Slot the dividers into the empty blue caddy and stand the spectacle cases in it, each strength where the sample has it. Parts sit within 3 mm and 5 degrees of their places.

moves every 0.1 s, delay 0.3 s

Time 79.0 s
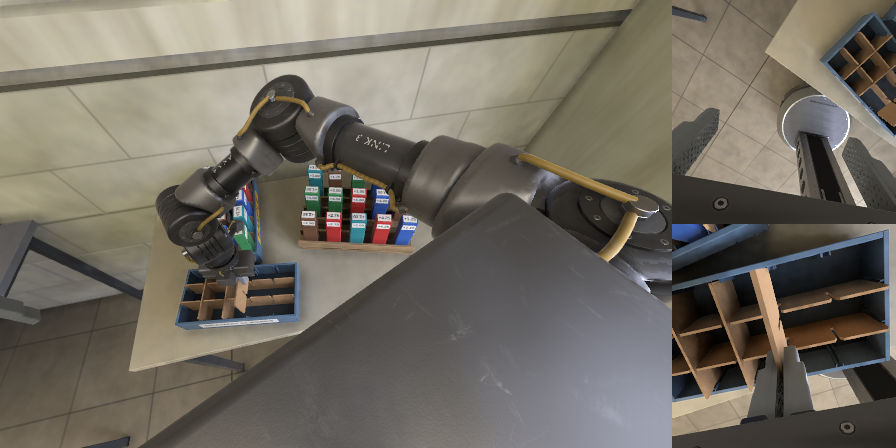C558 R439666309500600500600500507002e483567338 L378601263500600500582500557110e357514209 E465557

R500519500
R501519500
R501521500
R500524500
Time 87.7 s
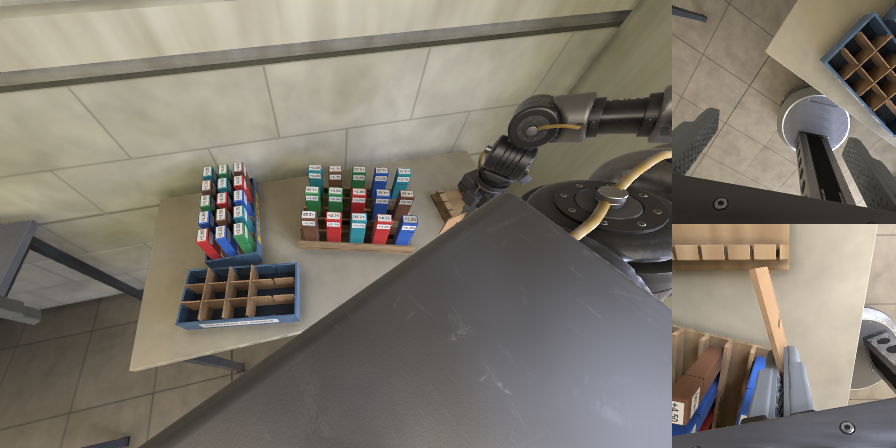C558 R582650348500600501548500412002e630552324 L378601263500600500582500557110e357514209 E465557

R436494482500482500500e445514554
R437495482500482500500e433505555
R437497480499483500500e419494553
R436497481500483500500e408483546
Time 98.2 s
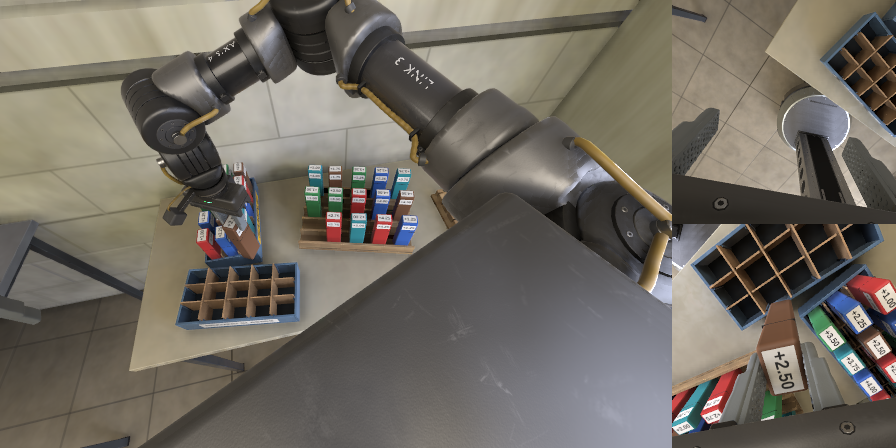C558 R439629327500600500409500541031e491536344 L378601263500600500582500557110e357514209 E465557

R474508479500540501500
R474511479500539501500
R473519478500534500500
R473524478501527500500
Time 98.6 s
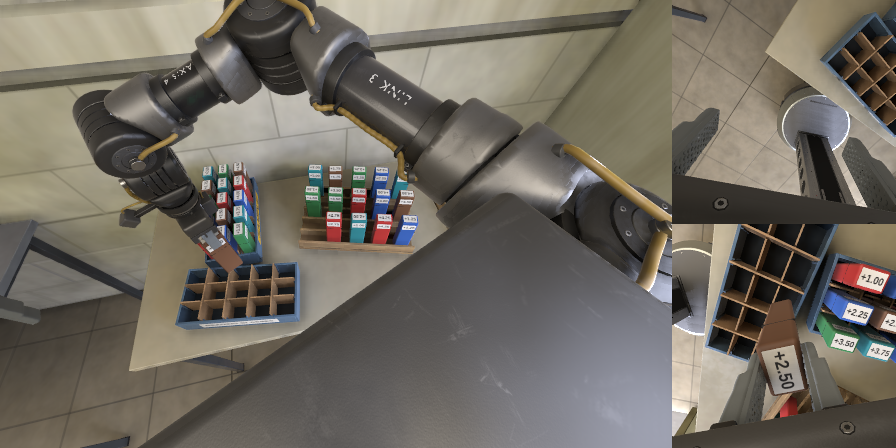C558 R428631318501600500448500585031e481540335 L378601263500600500582500557110e357514209 E465557

R481524484501516500500
R490520492
R497512498500501501500
R501504500
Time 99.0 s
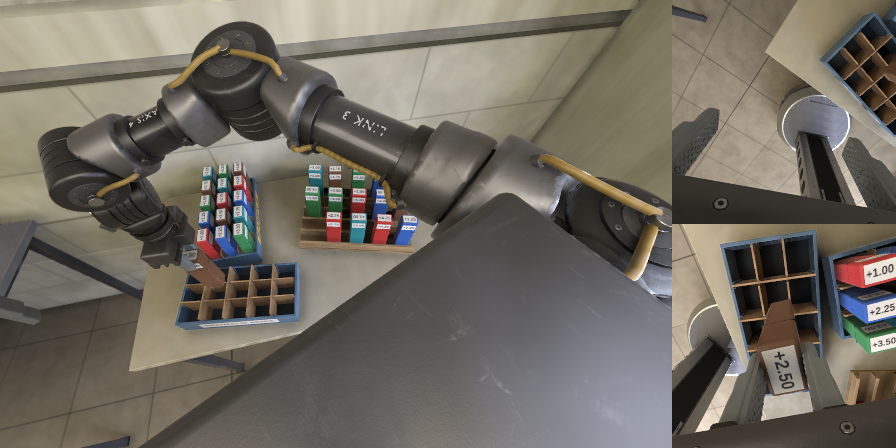C558 R417640309501600500491500600031e471551324 L378601263500600500582500557110e357514209 E465557

hold
hold
R500508500
R500519499
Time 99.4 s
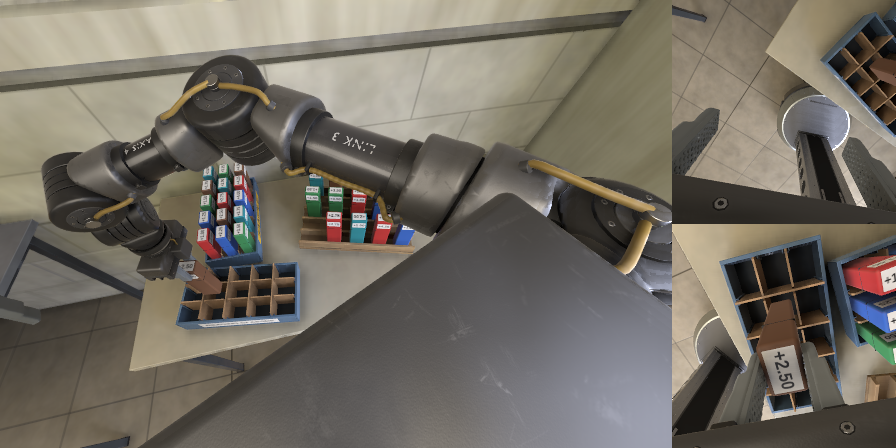C558 R415644308500600500493500600031e470553323 L378601263500600500582500557110e357514209 E465557

R500532499
R500539500
R501538501
R501531501e499519492
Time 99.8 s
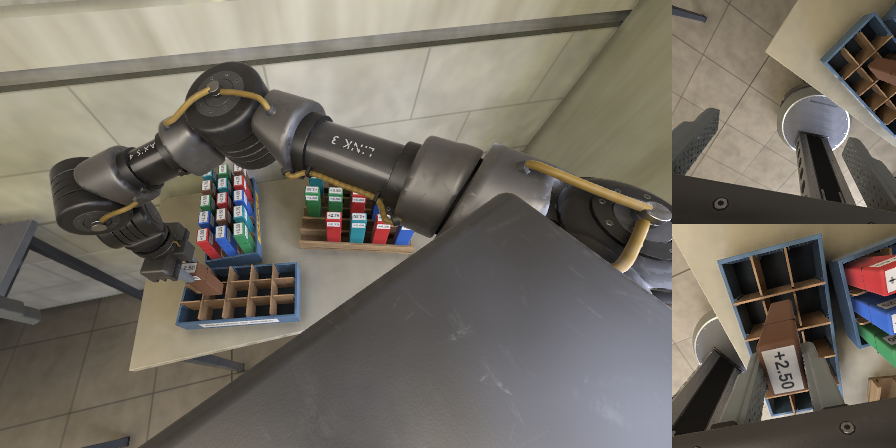C558 R415650308500600500493500600031e470559322 L378601264500600500582500557110e357514209 E465557

R500521499e498512493
R500513499
R500507500
R500503500500500500510
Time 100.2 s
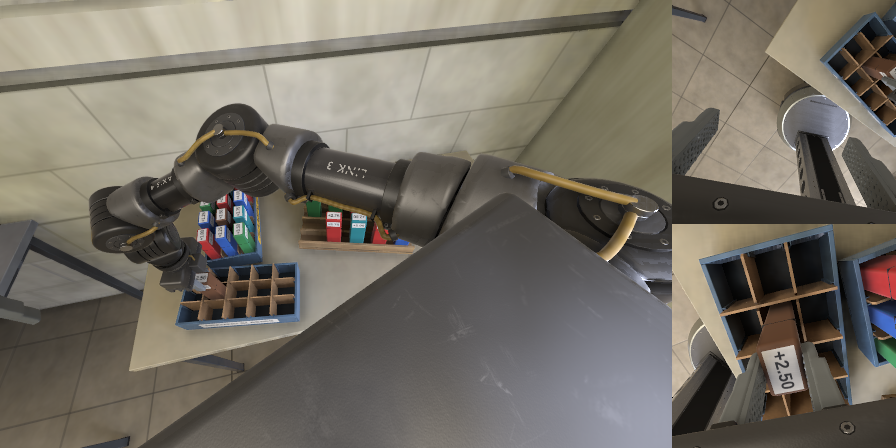C558 R415665308500600500493500600031e469568317 L378601263500600500582500557110e357514209 E465557

R500501500500500500508
hold
hold
hold
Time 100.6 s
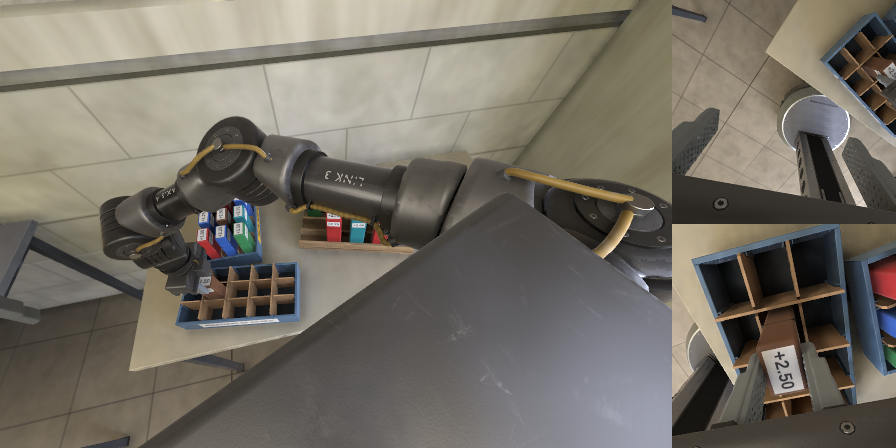C558 R415667308500600500493500600038e468569317 L378601263500600500582500557110e357514209 E465557

hold
R501488500
R502477501500500500519
R506469504
